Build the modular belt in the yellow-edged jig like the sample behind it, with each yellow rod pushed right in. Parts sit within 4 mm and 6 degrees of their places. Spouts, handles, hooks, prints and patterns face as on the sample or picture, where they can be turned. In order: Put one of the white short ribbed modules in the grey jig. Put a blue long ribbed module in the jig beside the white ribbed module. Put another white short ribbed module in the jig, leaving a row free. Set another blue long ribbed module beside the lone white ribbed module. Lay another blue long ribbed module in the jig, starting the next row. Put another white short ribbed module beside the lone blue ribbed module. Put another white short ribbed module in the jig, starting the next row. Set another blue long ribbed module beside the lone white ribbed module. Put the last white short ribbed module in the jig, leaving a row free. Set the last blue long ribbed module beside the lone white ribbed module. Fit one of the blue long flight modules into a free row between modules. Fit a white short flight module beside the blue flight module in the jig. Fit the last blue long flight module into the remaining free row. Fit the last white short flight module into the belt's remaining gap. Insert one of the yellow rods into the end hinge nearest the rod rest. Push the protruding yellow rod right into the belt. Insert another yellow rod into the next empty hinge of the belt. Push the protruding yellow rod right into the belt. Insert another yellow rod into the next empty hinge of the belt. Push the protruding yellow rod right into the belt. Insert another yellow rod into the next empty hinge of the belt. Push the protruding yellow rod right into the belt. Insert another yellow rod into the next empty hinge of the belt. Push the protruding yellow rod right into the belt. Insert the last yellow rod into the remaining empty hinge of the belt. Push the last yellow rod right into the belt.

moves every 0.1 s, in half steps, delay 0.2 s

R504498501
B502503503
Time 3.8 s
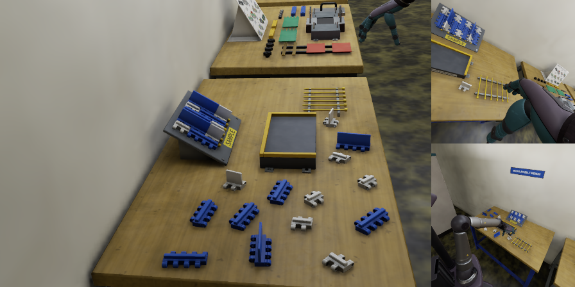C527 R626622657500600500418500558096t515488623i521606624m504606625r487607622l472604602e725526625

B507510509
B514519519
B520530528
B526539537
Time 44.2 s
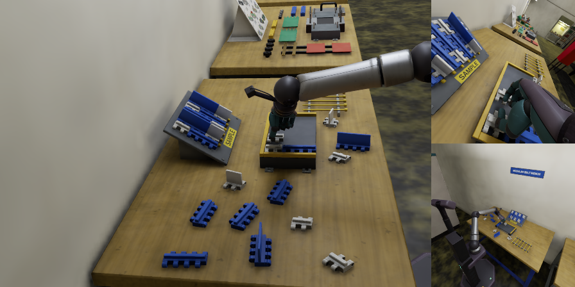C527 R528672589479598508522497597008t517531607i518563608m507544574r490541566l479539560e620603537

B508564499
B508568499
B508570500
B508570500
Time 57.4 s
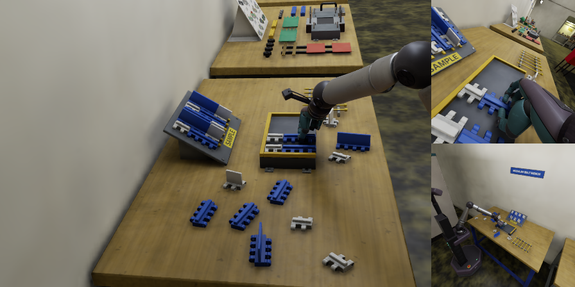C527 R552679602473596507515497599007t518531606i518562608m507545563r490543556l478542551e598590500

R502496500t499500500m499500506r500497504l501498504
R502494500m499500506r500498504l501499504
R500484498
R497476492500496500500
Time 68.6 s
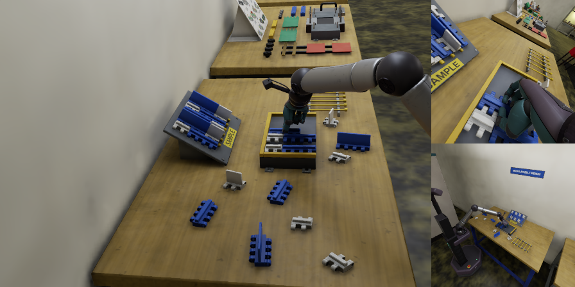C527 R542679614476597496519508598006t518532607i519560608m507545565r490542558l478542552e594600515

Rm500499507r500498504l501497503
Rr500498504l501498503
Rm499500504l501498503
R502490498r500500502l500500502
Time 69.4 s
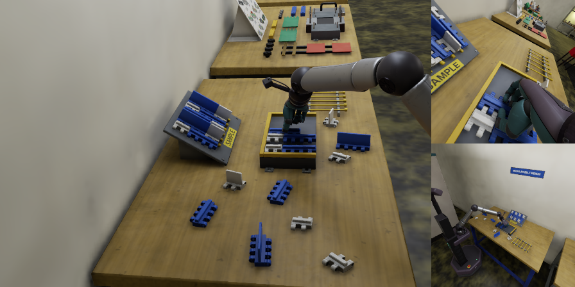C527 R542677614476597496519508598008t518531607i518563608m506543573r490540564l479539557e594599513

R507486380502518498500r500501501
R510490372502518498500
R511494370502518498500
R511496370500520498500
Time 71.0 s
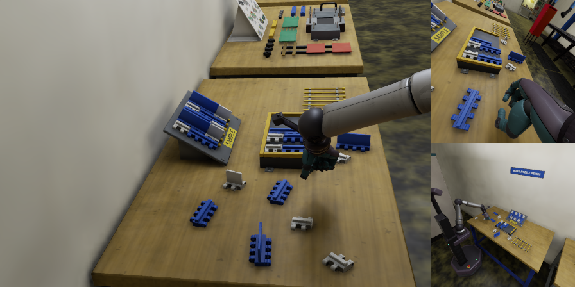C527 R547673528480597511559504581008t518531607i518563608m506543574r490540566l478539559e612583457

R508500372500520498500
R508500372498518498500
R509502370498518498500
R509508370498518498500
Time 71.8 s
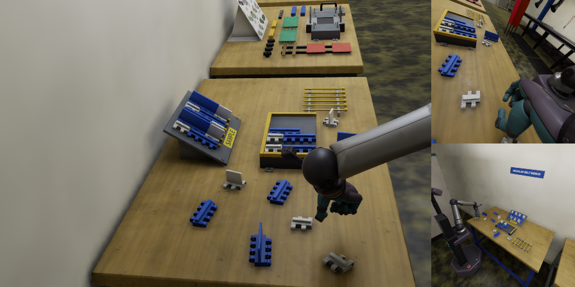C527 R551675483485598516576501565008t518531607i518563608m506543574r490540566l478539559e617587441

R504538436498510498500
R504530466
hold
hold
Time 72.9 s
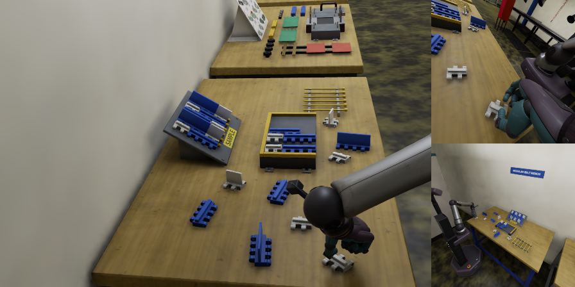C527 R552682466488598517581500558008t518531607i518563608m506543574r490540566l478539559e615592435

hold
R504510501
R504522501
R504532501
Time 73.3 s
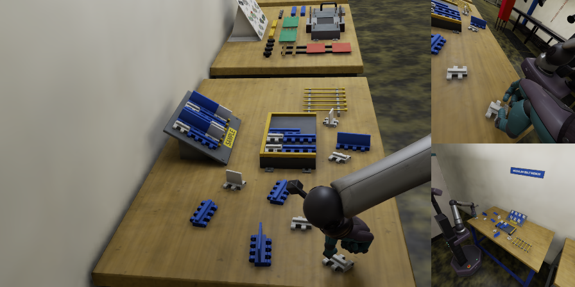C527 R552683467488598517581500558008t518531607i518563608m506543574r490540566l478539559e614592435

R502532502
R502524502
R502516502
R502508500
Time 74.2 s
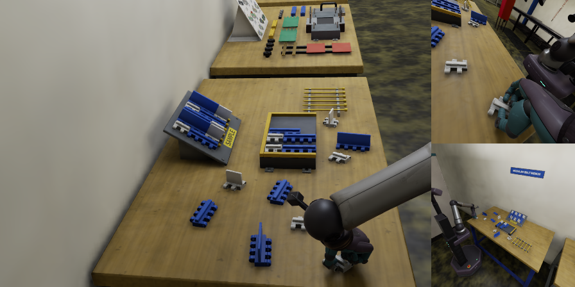C527 R552689467488598517581500558007t518532606i518563608m506543574r490540566l478539559e612594433

R502500502t500502498i500497498
Rt501510494i502490493m500500497r500500498l501501498
Rt502517489i503483488r500500497
Rt502517490m500500497l501501497
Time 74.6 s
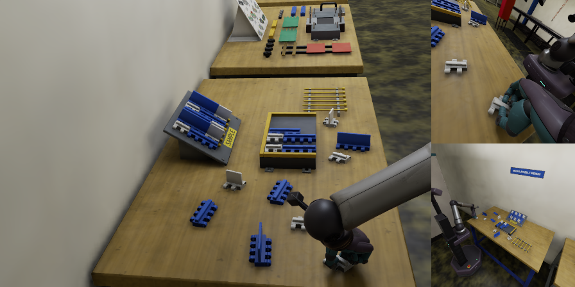C527 R552690467488598517581500558000t518536605i519558607m506543573r490540566l479539559e612594433

Rt501515492i502484491m500500497r500500497
Rt501510495i501488494m500500497r500500497l501500498
Rt500505497i500492496m500500497l500500498
R502494500i500494497m500500497r500500497l500500498
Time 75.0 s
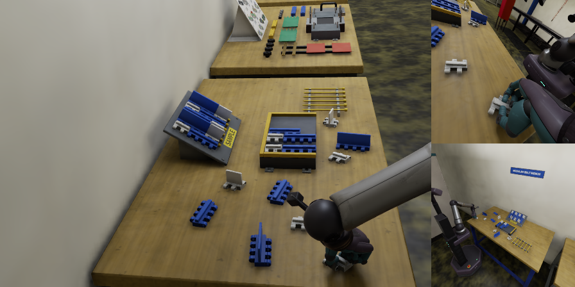C527 R552689467488598517581500558000t518536606i519558608m506543569r490540562l479540556e612594433

R502484500t500504498m500500497l500500498
R501468504i501495497m500500497r500501497l500501498
R502450512t500503499i501496498m500500497r500501497l500501498
R504436533500496502500m500501498
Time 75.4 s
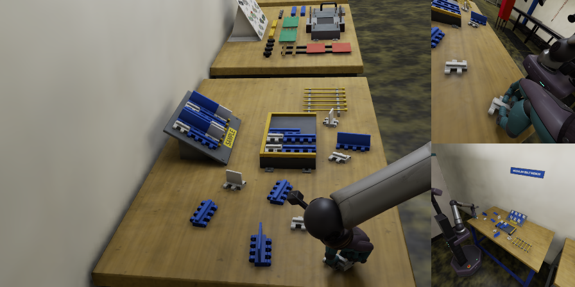C527 R552687467488598517581500558000t518536606i518558608m506543566r490540559l479540553e613593434

R507428557500492502500m500501498r500501498l500501499
R509432586500488502500t500504499m500501499l500501499
R510440610498484502500r499501499
R512454625498482502500r499502499
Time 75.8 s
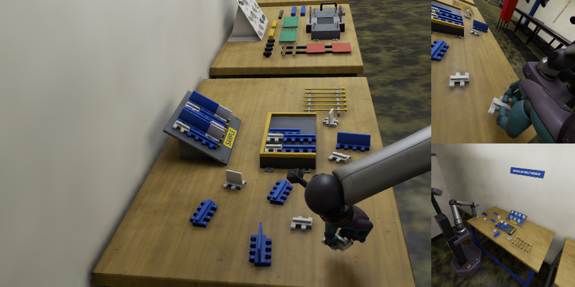C527 R552676475486598516579501561001t518536606i519558608m506544563r490542556l478541551e618587440

R513468633500480502500i501495498
R513482635500480502500t501504498i501494497r500501500
R513490637500480502500t501505497
R512496639500480502500t501506497i501493496
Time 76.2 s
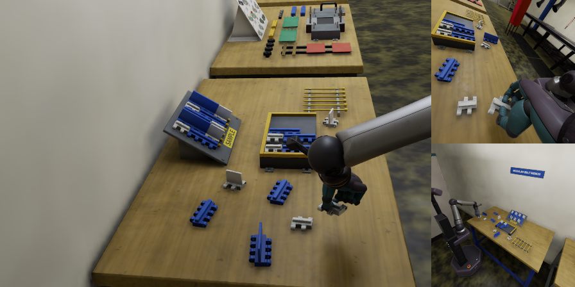C527 R554669497484598513571502570000t518536606i519558608m506545563r490543556l478542551e622581451

R514498639500478502500t500507497
R512500639500478502500i501492495
R512500639500478502500t501508496
R512498639500480502500
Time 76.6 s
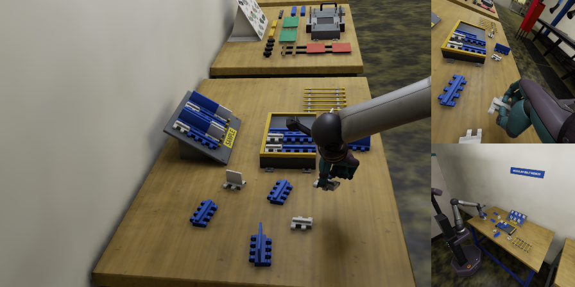C527 R555669521481598510562504579000t518536606i518558608m506545563r490543556l478542551e622579458

R512498639500480502500
R512498639500480502500
R510500640500480502500
R510498640499480504500
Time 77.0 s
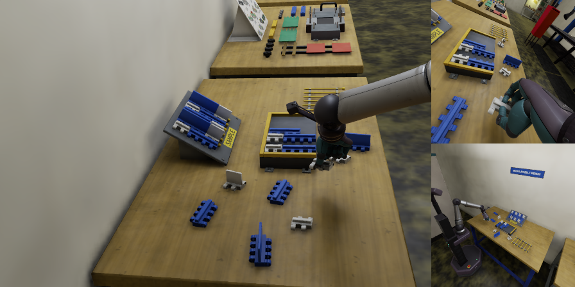C527 R557669546480598506551505586000t518536606i518558608m506545563r490543556l478542551e617579466

R510500638500478502500
R512498639500478502500
R512500639500480502500
R510500640499480504500
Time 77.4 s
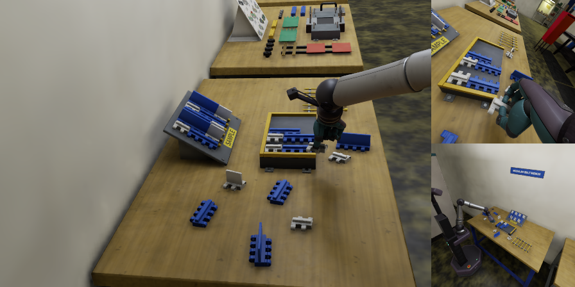C527 R559669570479598503540506592000t518536606i518558608m506545563r490543556l478542551e609581477

R510504640499480504500
R511506636498480502500
R509510632498480502500
R507514614498482502500
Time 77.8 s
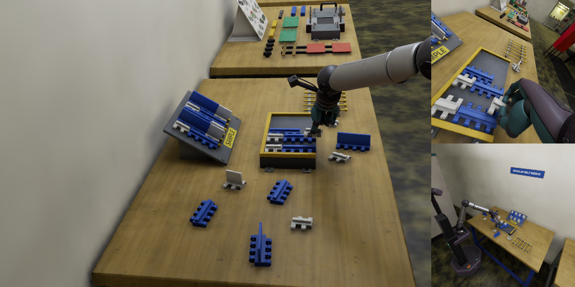C527 R561669594478598499528508596000t518536606i518558608m506545563r490543556l478542551e604585494

R507516586500486502500
R504514551
R501508524
Rt500505498i501494497
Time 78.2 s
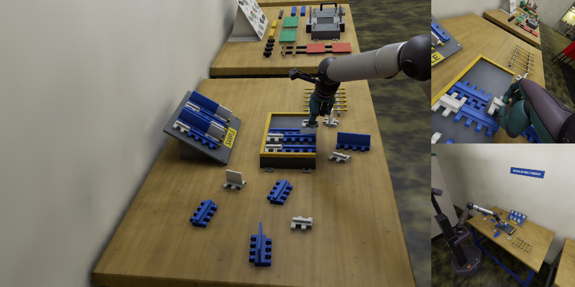C527 R562672611478597496520509598000t518536606i518558608m506545563r490543556l478542551e603590508

Rt500502499i501496498
Rm500500501r500500501l500500501
hold
Rt500503499m500500502r500499501
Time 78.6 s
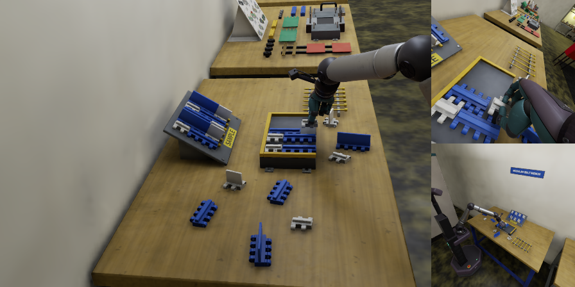C527 R562672612478597496519509598001t518535606i519557608m506545563r490543556l478542551e603590509

hold
R501498496
hold
R501498496
hold
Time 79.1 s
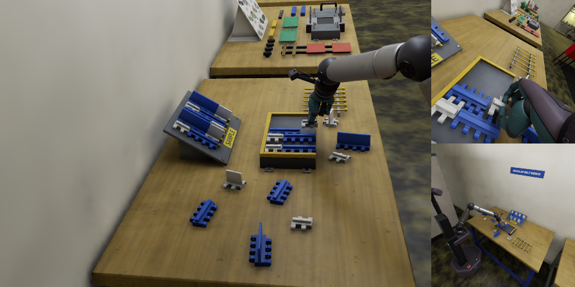C527 R561672611477597496519509598001t518535606i519557608m506545565r490542557l478542552e603590509

hold
R500510498500502502500
R501520496500504502500
R501524496
R500518498
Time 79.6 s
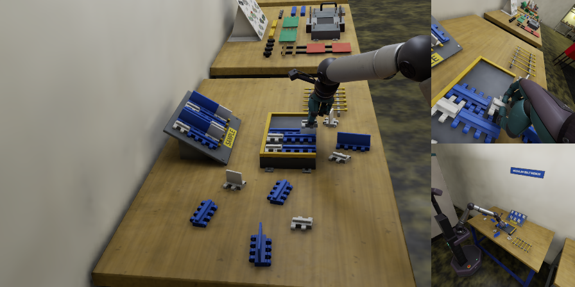C527 R561673611477597496520509598001t518535606i519557608m506545565r490542557l478542552e603590509

R498510500
R496504499
R496504499
R498506500
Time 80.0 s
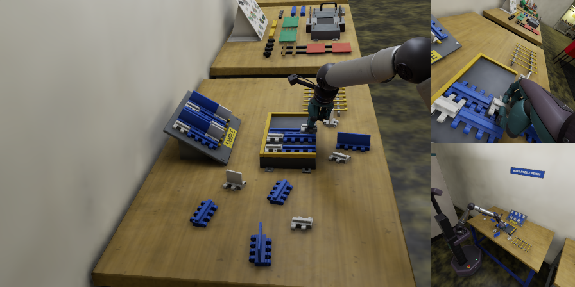C527 R561677611477597496521509597001t518535606i519557608m506545565r490542557l478542552e601591510

R500508498
R500508498
R502506496
R503504494
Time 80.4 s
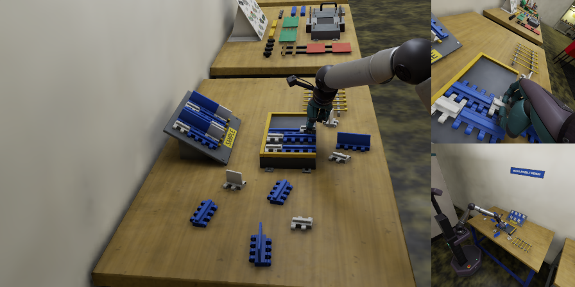C527 R560678611477597496521509597001t518535606i519557608m506545565r490542557l478542552e601592510

hold
hold
hold
Rt500502499i500497498
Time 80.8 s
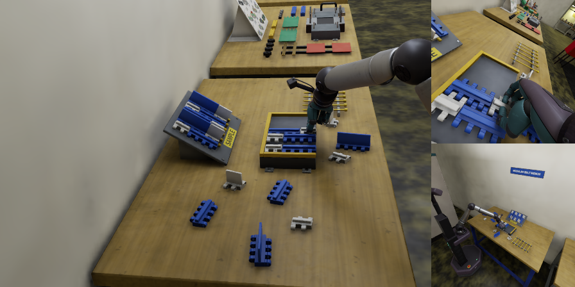C527 R560679611477597496521509597001t518535606i519557608m506545565r490542557l478542552e601592510

Rt500501500i500499500
Rt500499500i500501500
Rt500496501i500503500
Rt500496500i500504500
hold
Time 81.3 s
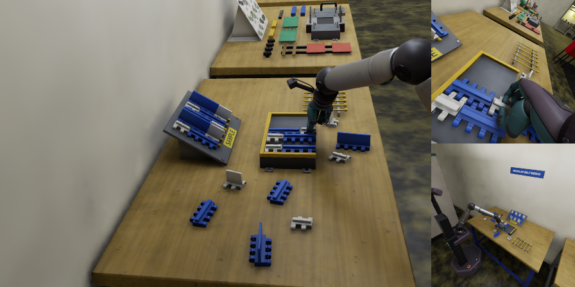C527 R560679611477597496521509597003t518534606i518558608m506545565r490542557l478542552e601592510

Ri499503500m500499504r500500502l501498502
Rm500500506l500499503
Rm500499507r500498506l501498505
Rm500500505r500499504
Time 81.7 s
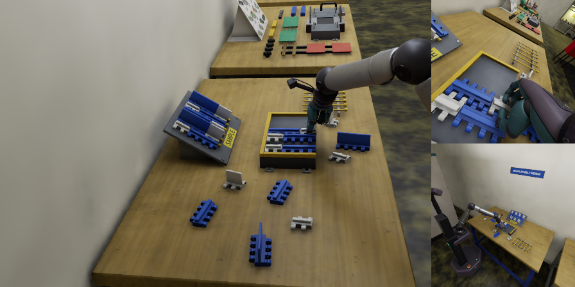C527 R560679611477597496521509597008t518531606i518562608m506544567r490542558l478541553e601592510

R500494498r500500504l500500503
R501484494m500500502r500500502l500500502
R498472486r500500502
R492470453502502500500l501500501
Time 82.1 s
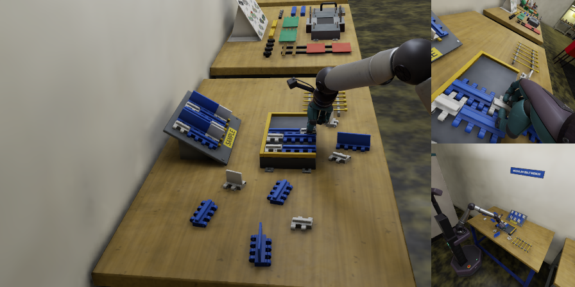C527 R560678610477597496521509597008t518531606i518563608m506544573r490541563l478540557e601592509

R483474415r500500502l501500501
R477484382502502498500
R474488370502502498500r500499501
R473494367502502498500
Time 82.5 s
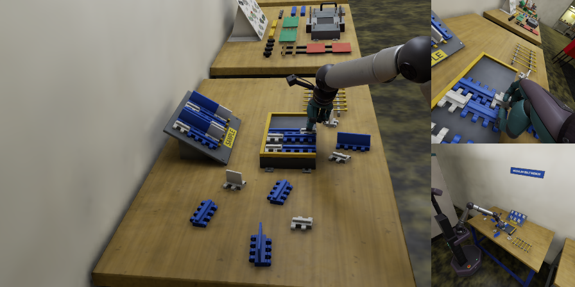C527 R558674601476597497522508597008t517531606i518563608m506543574r490541565l479539559e602587499

R473496367502502498500
R473498367502502498500
R473498367502502498500
R473500367502502498500e532486425
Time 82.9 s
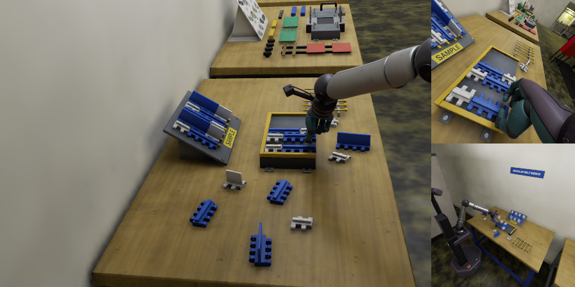C527 R553673578477597499523506597008t517531606i518563608m506543574r490540566l479539559e605583481

R473500367502502498500
R473500367502502498500
R473500367502502498500
R473500367502502498500
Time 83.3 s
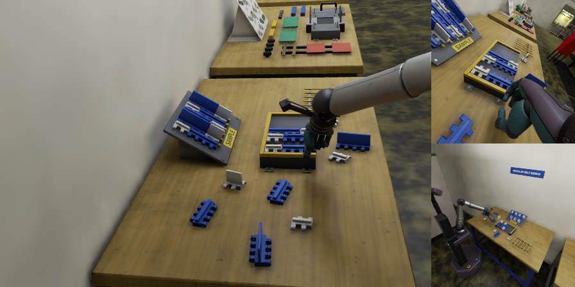C527 R548673554478598502525504597008t517531606i518563608m506543574r490540566l479539559e611581468

R473504367502504498500
R473510369
R474516370502502498500
R476526376
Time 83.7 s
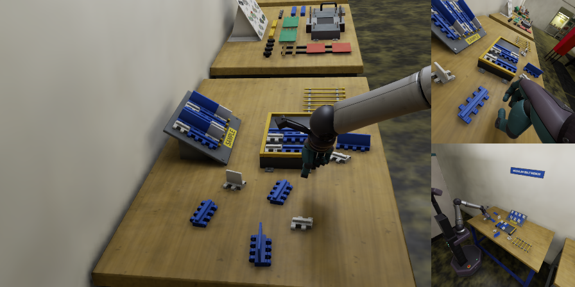C527 R543673531479598504527502596008t517531606i518563608m506543574r490540566l479539559e615581458

R478534388502502498500
R484538417
R491536448
R497524477
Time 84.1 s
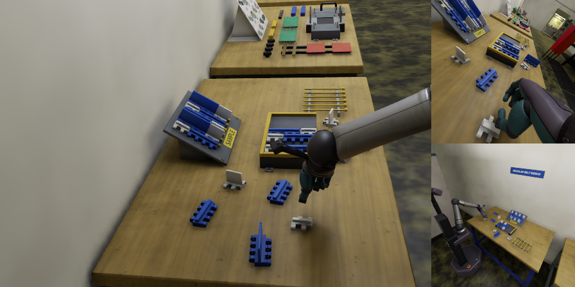C527 R539678509480598506528500596008t517531606i518563608m506543574r490540566l479539559e615584449

hold
hold
hold
hold
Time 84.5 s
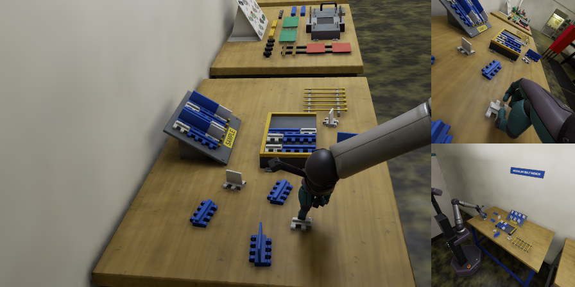C527 R538682505480598506528500596008t517531606i518563608m506543574r490540566l479539559e613586447

hold
R503498504
hold
hold
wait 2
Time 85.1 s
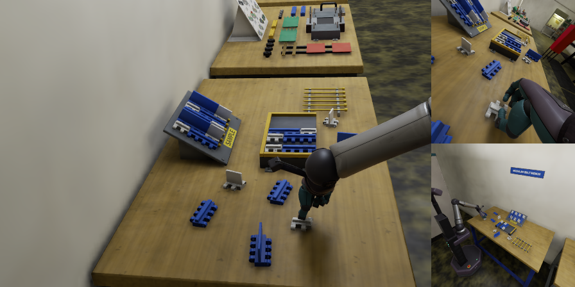C527 R538682505480598506528500596008t517531606i518563608m506543574r490540566l479539559e613586447

R502512502
R502526502
R502534502
R502532500
R502526502
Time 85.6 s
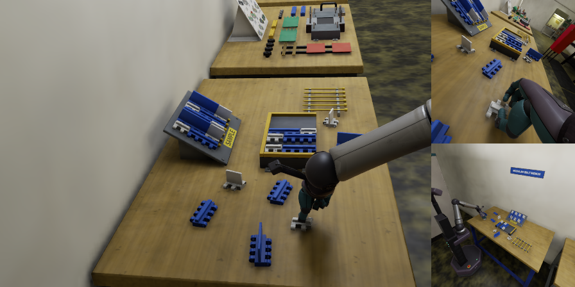C527 R538686505480598506528500596008t517531606i518563608m506543574r490540566l479539559e611587446

R502518500
hold
hold
hold
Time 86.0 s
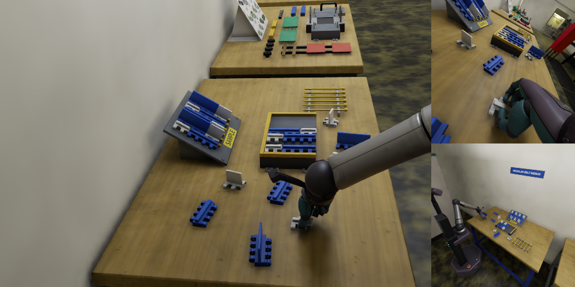C527 R538689505480598506528500596008t518531606i518563608m506543574r490540566l479539559e609589445

Rt500505500i501495500
hold
Ri501495500
Rt500502498i500497498
Rt501510494i502490493m500500498r500500498l500500498
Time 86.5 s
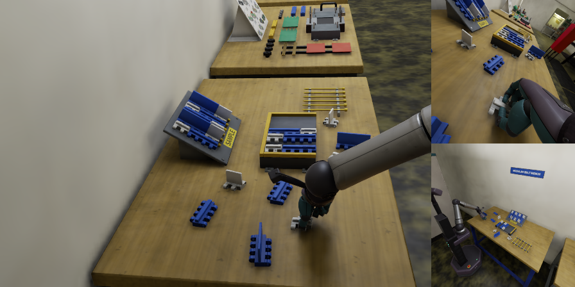C527 R538689505480598506528500596002t518535606i519559608m506543574r490540566l479539559e609589445

Rt503518489i504483488m500500497r500500497
Rt502516491i503485490m500500497l501500497
Rt502514493i503486492m500500497r500500497
Rt500509495i502490495m500500497r500500497l501501498
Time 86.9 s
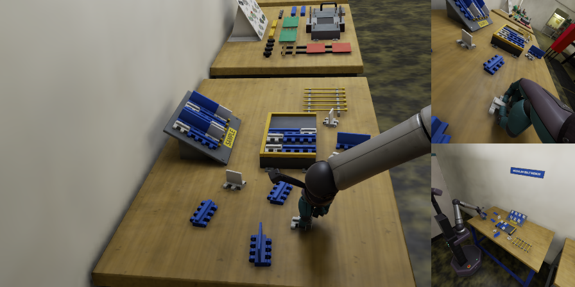C527 R538690505480598506528500596000t518536605i518558607m506543571r490540563l479539557e609589445

Rt500505497i502493497m500500497l500500498
R502494502t500505497i501494497m500500497r500500497l500500498
R502486502t500504498m500500497l500500498
R501468506i500495497m500500497r500501497l500501498
